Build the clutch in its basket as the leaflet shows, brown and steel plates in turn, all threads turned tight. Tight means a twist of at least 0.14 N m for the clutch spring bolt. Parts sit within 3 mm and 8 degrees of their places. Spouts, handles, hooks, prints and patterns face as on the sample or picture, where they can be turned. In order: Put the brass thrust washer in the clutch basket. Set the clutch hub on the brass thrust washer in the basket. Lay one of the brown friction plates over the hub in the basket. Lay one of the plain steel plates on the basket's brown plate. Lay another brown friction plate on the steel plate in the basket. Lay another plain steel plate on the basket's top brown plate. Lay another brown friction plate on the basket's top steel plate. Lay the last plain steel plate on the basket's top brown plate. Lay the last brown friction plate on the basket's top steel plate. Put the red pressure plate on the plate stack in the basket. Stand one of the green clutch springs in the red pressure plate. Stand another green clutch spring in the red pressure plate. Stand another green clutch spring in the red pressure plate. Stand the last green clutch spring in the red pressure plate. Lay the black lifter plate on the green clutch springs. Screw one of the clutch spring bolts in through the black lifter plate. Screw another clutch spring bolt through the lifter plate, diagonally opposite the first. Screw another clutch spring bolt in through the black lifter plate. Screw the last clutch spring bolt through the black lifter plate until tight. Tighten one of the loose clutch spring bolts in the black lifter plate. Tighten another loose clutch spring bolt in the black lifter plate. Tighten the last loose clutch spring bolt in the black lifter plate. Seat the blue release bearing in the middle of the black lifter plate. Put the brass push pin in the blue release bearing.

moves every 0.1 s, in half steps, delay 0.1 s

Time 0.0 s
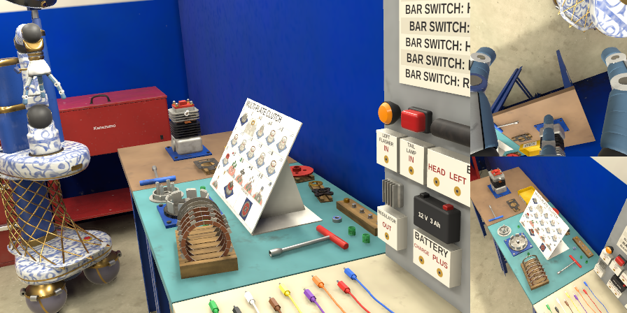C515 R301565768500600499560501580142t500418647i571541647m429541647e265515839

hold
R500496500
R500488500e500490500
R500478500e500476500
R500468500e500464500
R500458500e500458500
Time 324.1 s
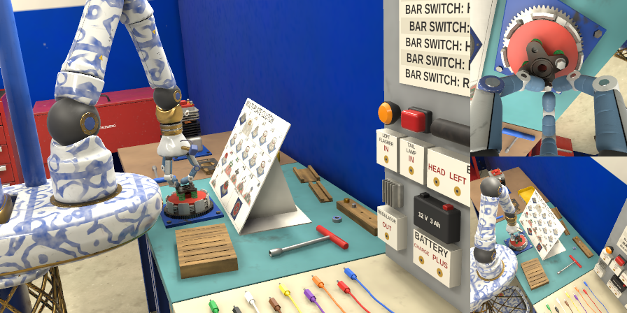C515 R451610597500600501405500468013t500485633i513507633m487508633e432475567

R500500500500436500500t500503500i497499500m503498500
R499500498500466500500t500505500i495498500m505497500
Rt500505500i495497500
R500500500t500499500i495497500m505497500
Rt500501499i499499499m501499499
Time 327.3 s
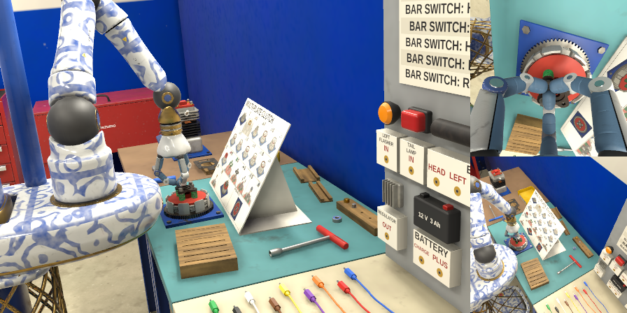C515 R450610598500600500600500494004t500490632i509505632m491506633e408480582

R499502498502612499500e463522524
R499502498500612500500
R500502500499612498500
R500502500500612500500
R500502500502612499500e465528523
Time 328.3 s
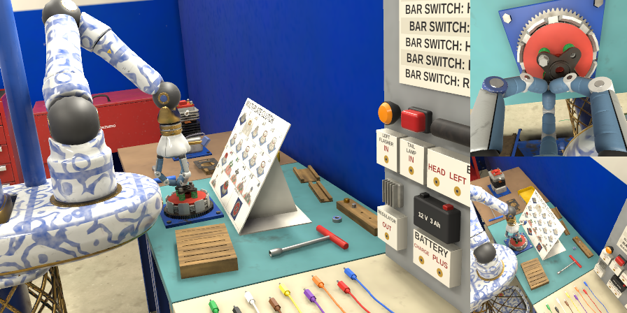C515 R450611598500600501456500410004t500489632i508505632m491505633e391492593

R500502500500566500500t500505497i491495494m508494494
R501500502500536500500t500502499i497498498m503498498
R501498502t500499500i501500500m499500500
Rt500498500i501501500m499501500
Rt500497500i502501500m498501500
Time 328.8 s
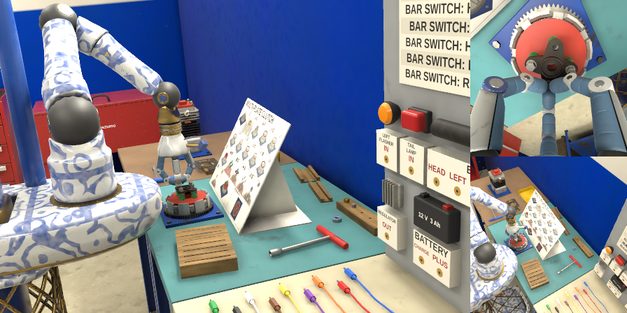C515 R450610598500600501425500434005t500489632i509505633m491505633e388495595

Rt500497500i503502500m497502500
Rm497502500
R499500498500496500500i502501500
R499500498500478500500
R500500500500456500500m499500500e505494496
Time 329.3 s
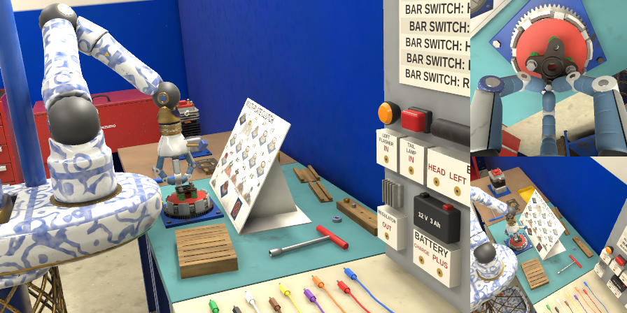C515 R450611598500600501426501432012t500486632i512507633m488508633e388495595

R500500500498426501500i501500500
R500500500498404499500
R502498499500392500500
R502498499500392500500e528472483
R500500500498392501500
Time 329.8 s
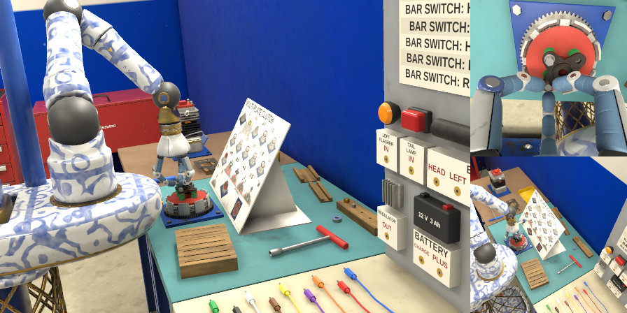C515 R450610598500600501493501400013t500486632i513507633m487507633e393490592

R498500501498392501500
R499500498500392500500
R501498498500390500500e533476478
R500500500498390501500
R500500500498390501500
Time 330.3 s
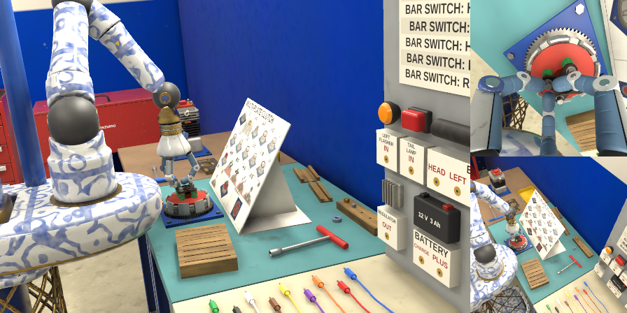C515 R450610598500600501579500439013t500486632i513507633m487507633e401484587

R502500499500392500500
R502498499500392500500e532484480
R500500500500392500500
R498500501498390501500
R499500498498390501500
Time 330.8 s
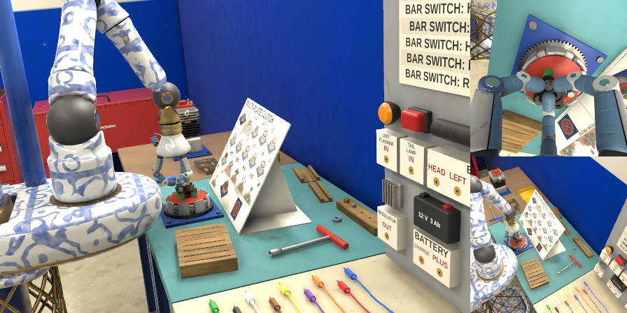C515 R450611598500600501595499532013t500486632i513507633m487507633e410479581

R500500500498392501500e528490481
R500500500501392502500
R500498500501392502500
R501498498500392500500e525492484
R500500500500392500500
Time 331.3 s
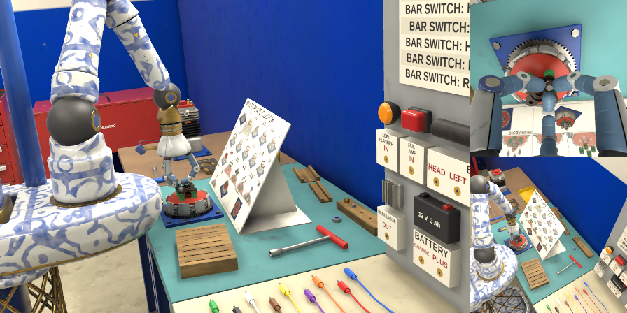C515 R451610597500600501526499597013t500486632i513507633m487507633e419476576

R498500501498390501500
R500500500500390500500
R500500500500392500500
R500500500500392500500
R500500500500392500500e521498485
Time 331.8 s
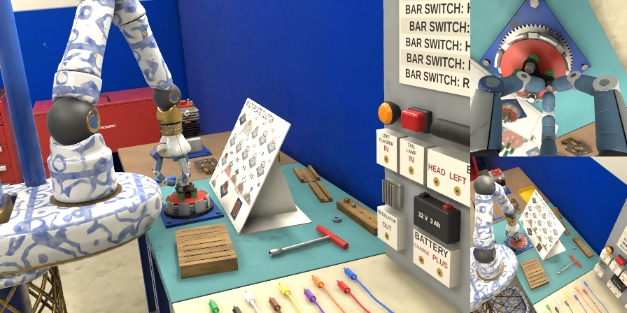C515 R451610597500600501434500575013t500486632i513507633m487507633e425475572

R500500500500392500500
R500498500500392500500
R500498500500392500500
R499500498500392500500
R500500500500396500500e521500487
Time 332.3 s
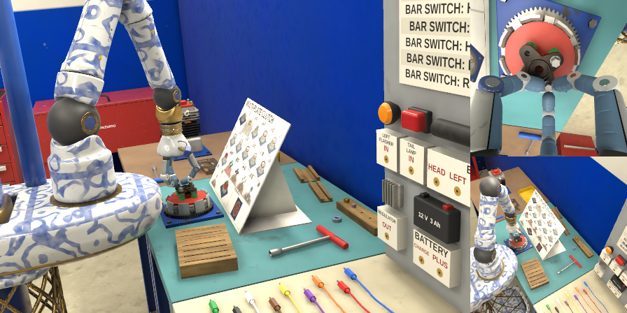C515 R451610597500600500401500487013t500486632i513507633m487507633e431475567

R500500500500414500500
R500500500501436502500
R499500498501466502500
R500500500502488499500
hold
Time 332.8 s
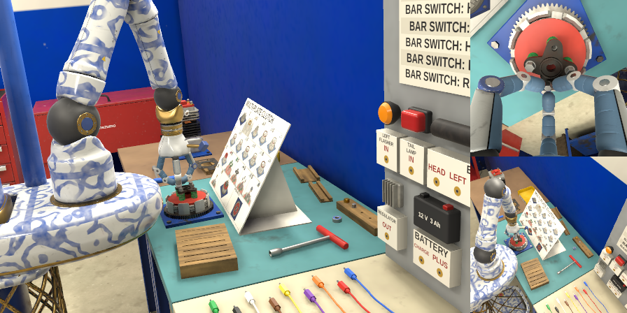C515 R451610597500600500425500434013t500486632i513507633m487507633e436475565

Rt500502501i497499500m503498500
Rt500505501i496498500m505497500
Rt500505500i496498500
Rt500505500i496497500m505497500
Rt500499499i495497500m501500499
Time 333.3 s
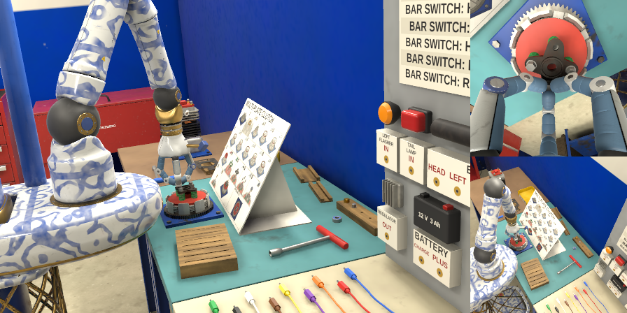C515 R451610598500600501425501434005t500489634i509505633m491505634e436475565

R499502498t500503497i496498497m504497496
Rt500504496i496498495m505497495
Ri496498496
Rt500504498m505497497
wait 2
R500502500498522501500
R500502500498548501500
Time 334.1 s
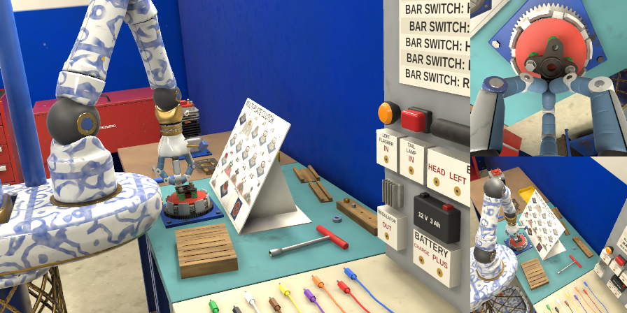C515 R451610597500600501425501434004t500489632i509505632m491505632e436475565

R500502500500576500500
R500502500500596500500e476500518
R499502498500608500500
R501502498500610500500
R501502498500610500500
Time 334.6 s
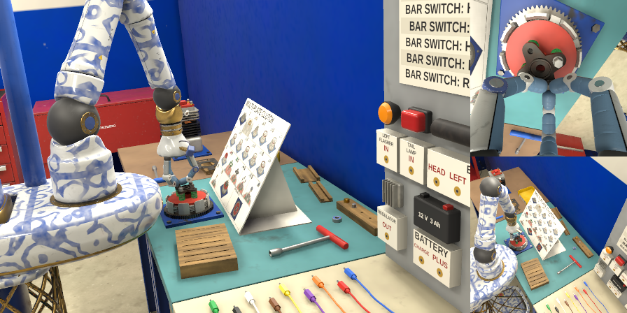C515 R451610598500600501400500497004t500489632i509505632m491505633e431475568

R501502498498610501500
R500502500498610501500e471504523
R499502498500610500500
R499502498500612500500i496497496m505495496
R501502498500612500500
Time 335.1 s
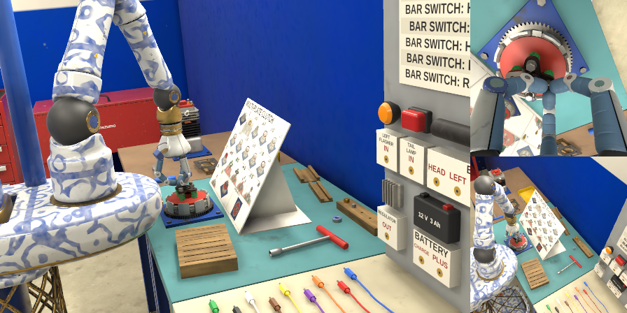C515 R451610598500600501441499581004t500490632i508505632m491506633e425475572

R501502498500610500500t500504498i495496496m506494496
R501502498500610500500t500505497i494496495m506494495e469510522
R499502498500612500500i493495494m507493494
R499502498500612500500
R499502498500612500500t500506496i491494493m508493493
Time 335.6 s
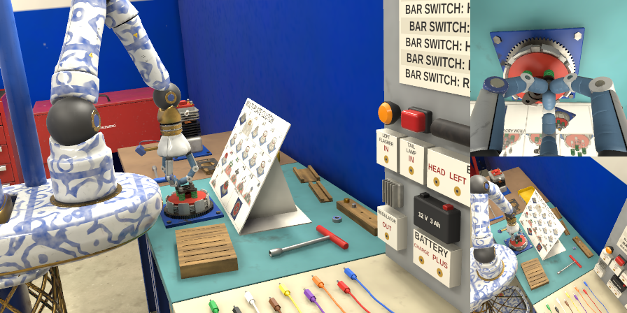C515 R450610598500600501535499594004t500490632i509506632m491506633e418477576

R499502498500612500500
R499502498500610500500t500507496i490494492m510492492e468514524
R499502498500610500500
R499502498500610500500
R501502498501610498500e465520523
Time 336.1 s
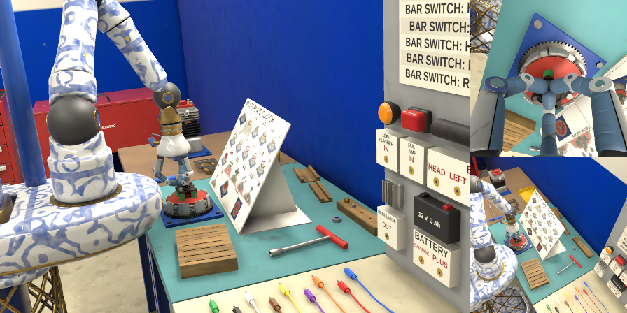C515 R450611598500600500597500523004t500490632i509506632m491506632e410480582

R500502500501612498500
R500502500500612500500
R500502500500610500500
R500502500502610499500e463526524
R500502500501612498500
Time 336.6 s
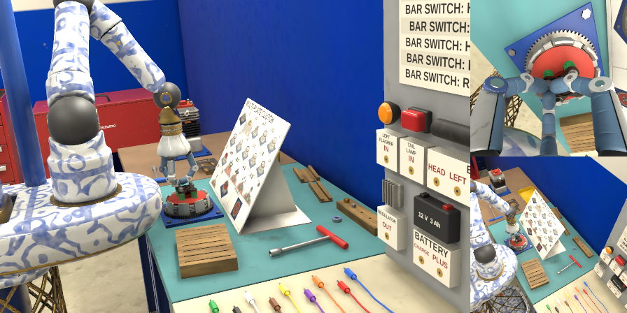C515 R450611598500600500573501432004t500490633i509505632m491505633e401484587

R500502500500612500500
R500502500500610500500
R500502500502610499500e466530520
R500502500502610499500
R500502500500606500500
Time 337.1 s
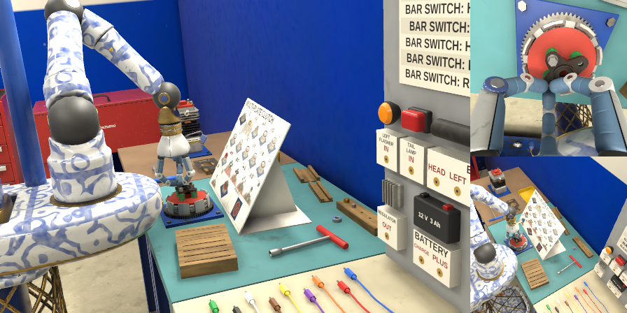C515 R450611598500600501484501401004t500490633i509505632m491505633e393491592

R500502500500590500500
R500502500500566500500t500506497i492495494m508494494e481522512
R500500500500536500500t500502499i497498498m503498498
R500498500500514500500t500499500i501500500m499500500
Rt500498500i501501500m499501500
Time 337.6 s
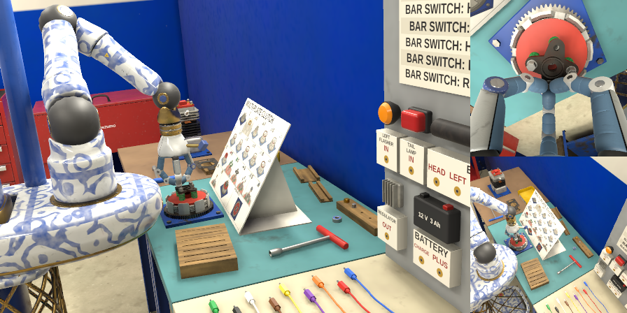C515 R450611598500600501425500433004t500490633i509505632m491505633e388496595

Rt500497500i502501500m498501500
Rt500496500i503502500m496502500
hold
R500500500500496500500i502501500
R500500500500478500500
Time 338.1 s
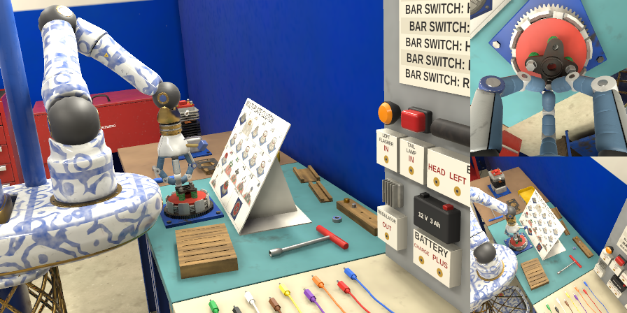C515 R450611598500600501424500435011t500486633i511507632m488507633e387496595

R500500500500454500500
R502500499499426498500
R502500499498404499500e521478487
R499500498498394501500
R500498500498392501500e528474483
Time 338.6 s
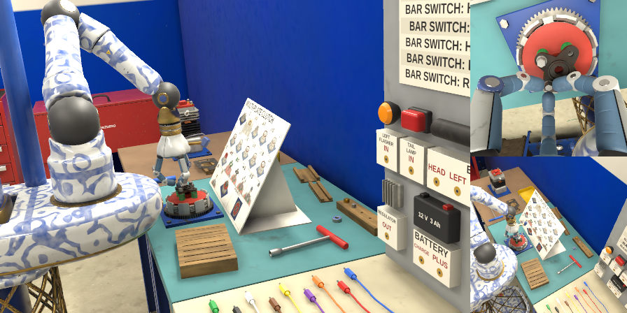C515 R450611598500600501465501406013t500485633i512507632m487507633e391492593

R500498500500390500500
R500500500500390500500e530476481
R499500498498392501500
R499500498498392501500
R500500500500390500500
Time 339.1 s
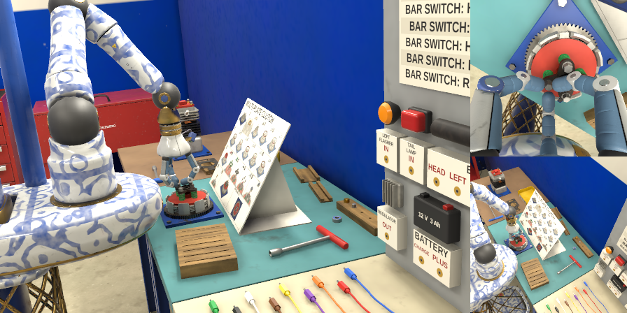C515 R450611598500600501558500418013t500485633i512507632m487507633e399486588

R502500499500390500500e534480481
R502498499498392501500
R500498500498392501500
R500500500498392501500
R499500498500390500500e532488480
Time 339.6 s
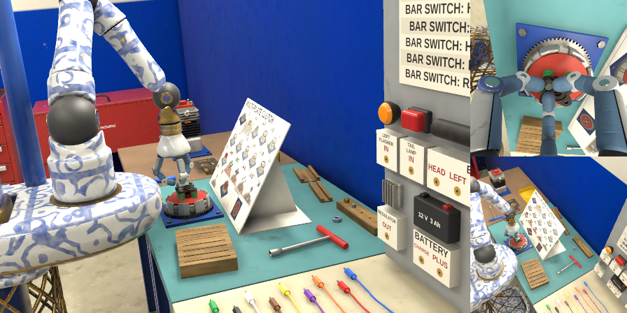C515 R450610598500600501600500503013t500485633i512507632m487507633e408480583

R500500500500390500500
R500500500498392501500
R500500500498392501500
R500500500501392502500
R499498498501392502500
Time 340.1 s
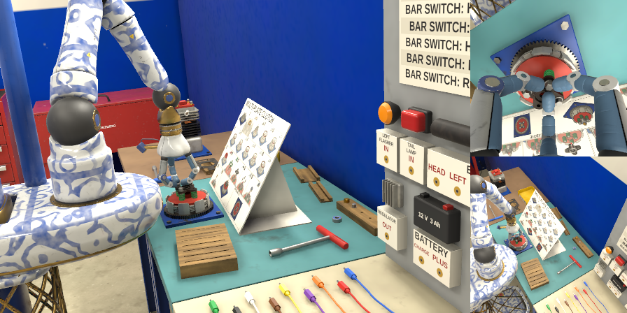C515 R450611598501600501553499585013t500485633i512507632m487507633e416477578

R502500499500390500500e523494485
R500500500500392500500
R500500500498392501500
R500498500500392500500
R500500500500390500500
